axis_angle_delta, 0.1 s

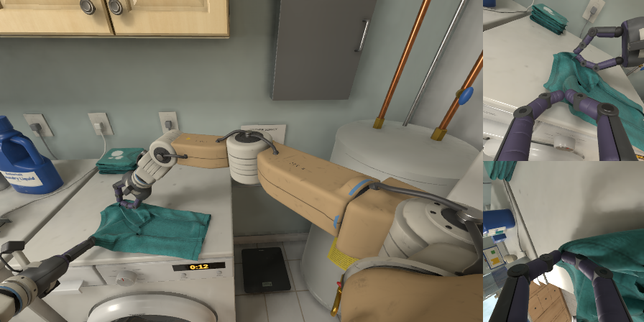R 681 -115 63, 59 38 -71, -68 -24 -69, 0, tips 0 -10 144, 0 5 143. L 588 -2 59, 65 -65 -40, -47 -76 45, 0, tips 0 10 145, 0 -6 144. Base. Head -45 31. Camera 91 -63 498, 60 -60 -52, -70 -71 0

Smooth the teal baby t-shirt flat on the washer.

right position: 0.7 0.6 -1.6; rotation: 0.62 -0.05 -0.79 2.5; thumb: 0.0 1.4 -0.7; index: 0.0 -1.9 -1.1
left position: 0.8 0.7 -1.9; rotation: -0.57 0.75 0.33 4.6; thumb: 0.0 -1.6 -0.8; index: 0.0 2.0 -1.1
base: 0.0 0.0 0.0
